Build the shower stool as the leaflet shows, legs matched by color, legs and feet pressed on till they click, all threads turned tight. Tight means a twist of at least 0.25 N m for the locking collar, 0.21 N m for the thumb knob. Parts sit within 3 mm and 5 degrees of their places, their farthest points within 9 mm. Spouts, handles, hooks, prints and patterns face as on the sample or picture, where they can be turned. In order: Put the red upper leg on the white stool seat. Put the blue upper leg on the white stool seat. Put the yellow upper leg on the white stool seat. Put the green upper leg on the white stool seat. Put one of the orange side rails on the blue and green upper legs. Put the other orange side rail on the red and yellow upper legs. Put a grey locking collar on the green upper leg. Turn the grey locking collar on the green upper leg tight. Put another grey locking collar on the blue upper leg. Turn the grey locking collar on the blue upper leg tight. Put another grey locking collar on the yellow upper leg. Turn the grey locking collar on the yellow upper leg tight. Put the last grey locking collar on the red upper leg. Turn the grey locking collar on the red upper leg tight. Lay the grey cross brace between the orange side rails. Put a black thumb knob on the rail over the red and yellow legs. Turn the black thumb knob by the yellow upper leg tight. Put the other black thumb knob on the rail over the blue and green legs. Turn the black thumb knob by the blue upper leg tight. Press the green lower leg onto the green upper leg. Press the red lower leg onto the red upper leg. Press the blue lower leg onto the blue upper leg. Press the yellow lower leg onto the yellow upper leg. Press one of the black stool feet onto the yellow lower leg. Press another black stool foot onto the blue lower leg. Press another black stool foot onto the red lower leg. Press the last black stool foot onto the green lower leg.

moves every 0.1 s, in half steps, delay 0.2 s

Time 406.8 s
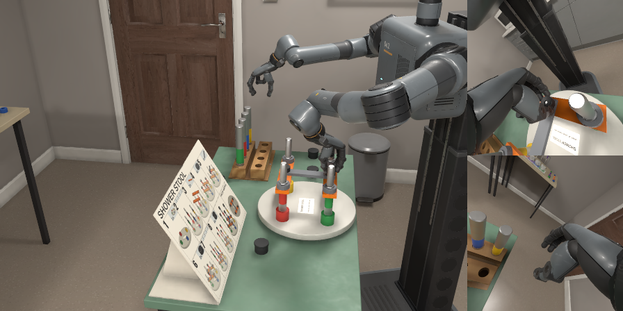C527 R524668718500600500407500538049t517514624i526579624m506580625r487541567e636623725 L571681582500600500410500457021t517472623i525434625m506434624r487459562e580598502

L498500501498586501500r500499497
L498502501498576499500t501477492i499514495
L496502499500556500500t500478492i499514495m500512495
L497500497499540502500t498479493m500511496r500499499
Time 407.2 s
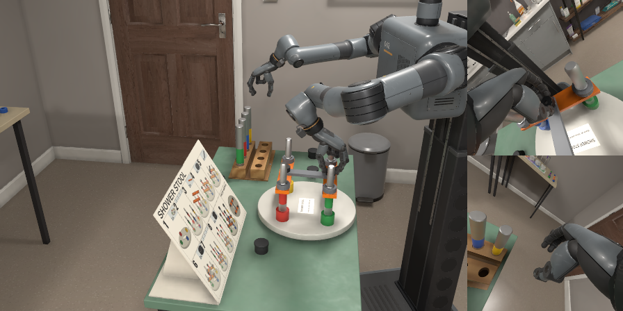C527 R524668718500600500407500538049t517514624i526579624m506580625r487541567e636623725 L571681583499600500402499519022t518472623i525434625m506434624r487459558e572600514

L497500497499534502500t497477491i499515495m500513495
L498502499500530500500t498474490i499515495m500515494
L498502501500522500500t497473489i499515495r500499500
L499500502499516502500t497472489i499516495m500516494
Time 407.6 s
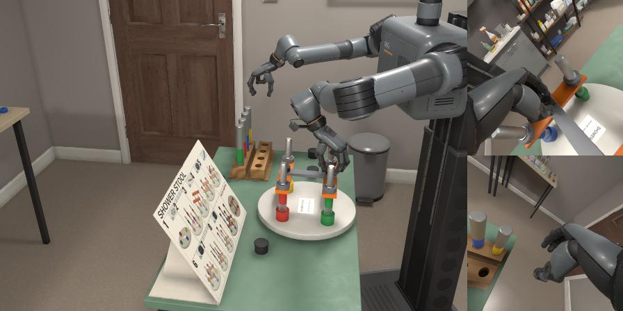C527 R524668718500600500407500538049t517514624i526579624m506580625r487541567e636623725 L571682583500600500414500552020t520471623i525435624m506434624r487458556e569600520

L500500500499512502500
L498502499500512500500
L498502499500512500500t496474490i499515495m500514494
L498502499502512501500t495476491i499514496
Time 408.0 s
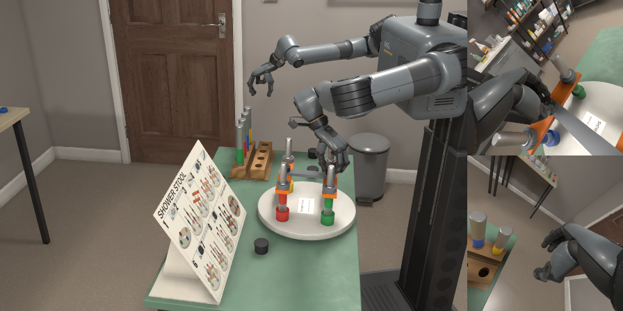C527 R524668718500600500407500538049t517514624i526579624m506580625r487541567e636623725 L571682583499600500422500562020t521471623i525435624m506434624r486457556e568600522

L498500499501512502500
L498500501499514502500t494477492m500513495
L498502501500514500500t494478492i499513496m500512495
L499502502500512500500t493479492
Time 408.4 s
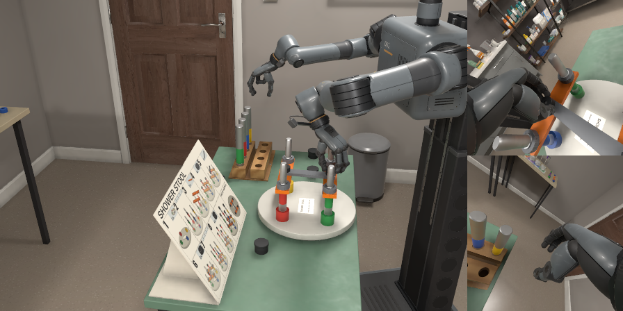C527 R524668718500600500407500538049t517514624i526579624m506580625r487541567e636623725 L571682583499600500427499568020t521471623i525435625m506434624r486457556e568600523

L500500500500512500500
L500500500500498500500t492479492
hold
hold
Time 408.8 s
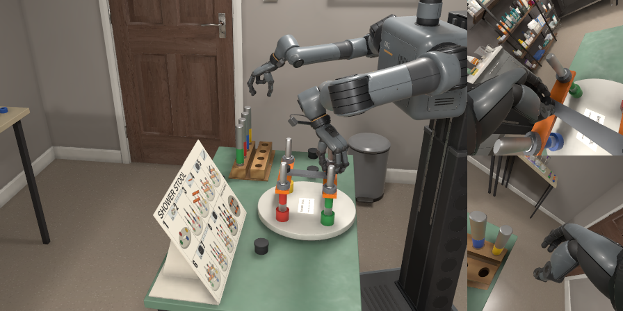C527 R524668718500600500407500538049t517514624i526579624m506580625r487541567e636623725 L571682583500600500433500574020t521471623i525435625m506434624r486457556e567600524

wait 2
Lt495484495i500509497m500509497
L499498502t498495499i500503499m500503499
Lt500501500i500499500m500499500
L500498500t500501500i500499500m500499500
L500496500t499502500i500499500m500499500
L500494500t499502500i500498500m500498500
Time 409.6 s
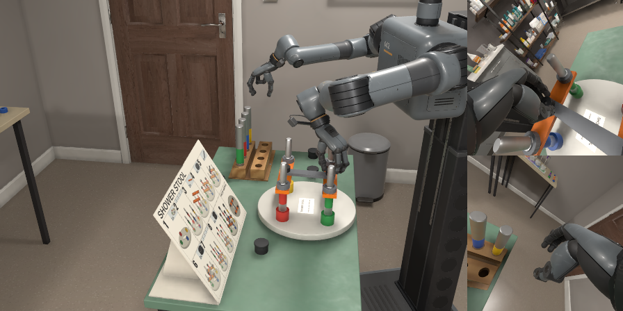C527 R524668718500600500407500538049t517514624i526579624m506580625r487541567e636623725 L571681583500600500430500571023t520472623i525434625m506433625r486457556e567600524

L500480500t499506500i501494500m500495500r500501502
L500462500t498511500i501489500m500489499r500501505
L501440498500494500500i501490500m500491500r500501505
L500424494500486500500t498507500r500501505
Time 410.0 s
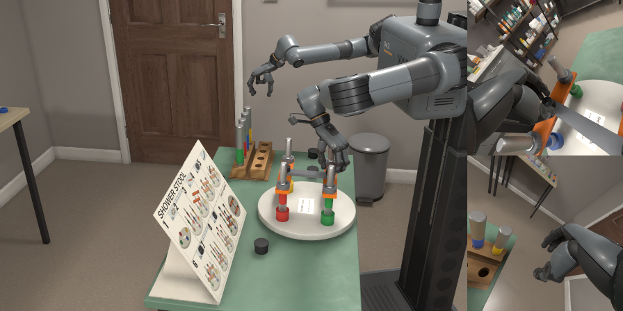C527 R524668718500600500407500538049t517514624i526579624m506580625r487541567e636623725 L571679583499600500431500572029t520476623i526430625m506430625r486457557e567599524

L496420484501478498500r500501505
L492426470501470498500r500501504e522452455
L489446448500466500500r500501503
L486470431500466500500
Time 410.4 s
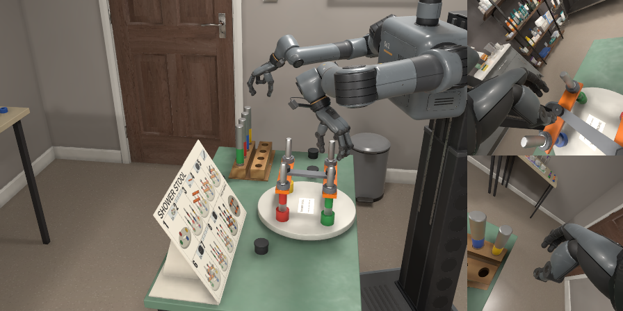C527 R524668718500600500407500538049t517514624i526579624m506580625r487541567e636623725 L570664581499600500424499565048t517486623i527421625m506421625r487459564e569591518

L485496426499470498500
L486514435499474498500
L490526457500482500500
L494530479500492500500
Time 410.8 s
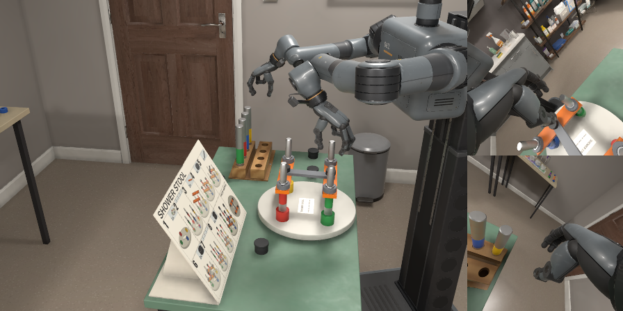C527 R524668718500600500407500538049t517514624i526579624m506580625r487541567e636623725 L568657568500600500411499545049t517486623i527420625m506421625r487460567e578585505

L498520493
hold
hold
hold
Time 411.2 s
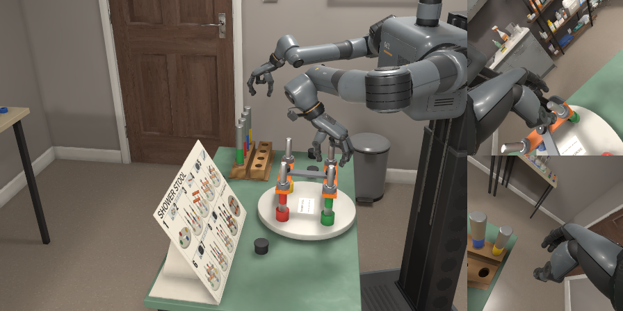C527 R524668718500600500407500538049t517514624i526579624m506580625r487541567e636623725 L566662562500600500407500537049t517486623i527420625m506421625r487460567e581588500

L501510502t500499501
L501520502t500495500i500502500m500502499r500500499
L500532500t500498500m500501500r500499500e494508506
L500540500t500496500i500503500m500503500r500500499e494512506
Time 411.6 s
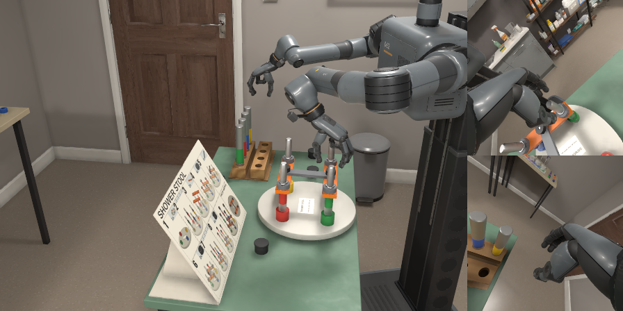C527 R524668718500600500407500538049t517514624i526579624m506580625r487541567e636623725 L566664562500600500407500537049t517486624i527421625m506421625r487460567e581588500

L500544500t500501500i500501500m500500501r500500501
L501546498i500499500
L500544500i500499500m500499500
L502542501
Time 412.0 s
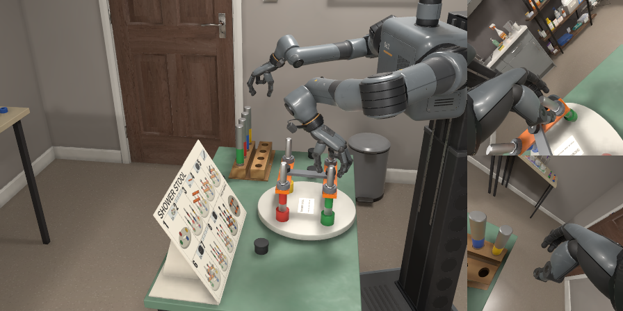C527 R524668718500600500407500538049t517514624i526579624m506580625r487541567e636623725 L566672562500600500407500537044t517483624i526423625m506423625r487460567e580592502

L500534500499500502500
L501526498
L500520500
L500516500
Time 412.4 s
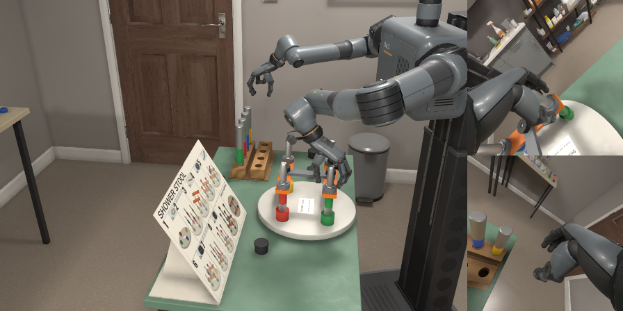C527 R524668718500600500407500538049t517514624i526579624m506580625r487541567e636623725 L566681562500600500407500537046t517484623i526422625m506422625r487460567e579597503

L500510500
hold
hold
hold
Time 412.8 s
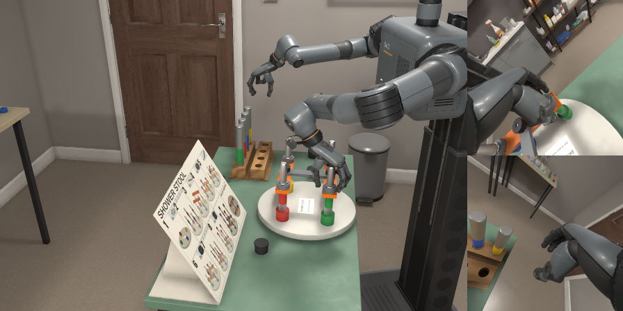C527 R524668718500600500407500538049t517514624i526579624m506580625r487541567e636623725 L566684562500600500407500537046t517484623i526422625m506422625r487460567e578599503

L501500498500502500500t500494500i499506500m500506500
L501500498500506500500t500489500i499511500m500511500
L502500501500512500500t500489499i500505500m500505499r500500499
L499500502500520500500t502477494i499509498m500510496r500500497
L498500501500524500500t504465486i499516495m500517493
